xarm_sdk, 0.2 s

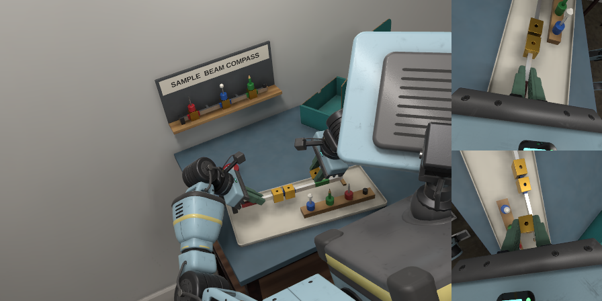R 535 -28 132, 41 15 -90, 90 -19 38, 24. L 601 122 55, -10 -67 -73, -99 16 -1, 7. Base. Camera -177 389 898, 76 -20 -62, -38 -91 -17
right.set_servo_cartesian([534.9, -27.9, 131.5, 156.9, -12.1, 83.4])
right.set_gripper_position(183)
left.set_servo_cartesian([600.5, 121.6, 54.9, -179.3, -43.0, -99.9])
left.set_gripper_position(54)
base.move(0.0, 0.0, 0.0)

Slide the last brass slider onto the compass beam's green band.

right.set_servo_cartesian([538.3, -69.4, 129.9, 162.1, -19.2, 84.0])
right.set_gripper_position(6)
left.set_servo_cartesian([600.3, 121.7, 56.2, -179.3, -43.5, -99.9])
left.set_gripper_position(1)
base.move(0.1, -0.1, 0.0)
